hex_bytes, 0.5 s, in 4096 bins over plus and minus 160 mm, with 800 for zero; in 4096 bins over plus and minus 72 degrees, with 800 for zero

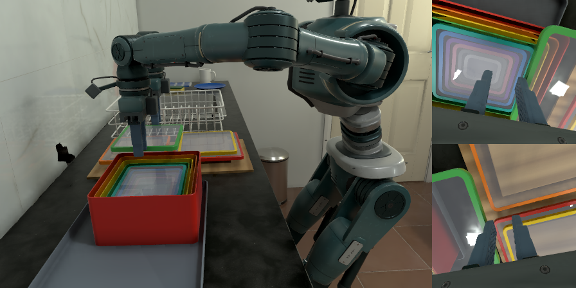R -177 264 971, 0 100 2, -1 -2 100, 23. L -176 264 740, -1 100 -1, -1 1 100, 32. Base. Camera 415, -1 33 94, 100 3 0

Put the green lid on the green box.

6ED58084B8017FF813C8970158E84F8017FC814B21800800800
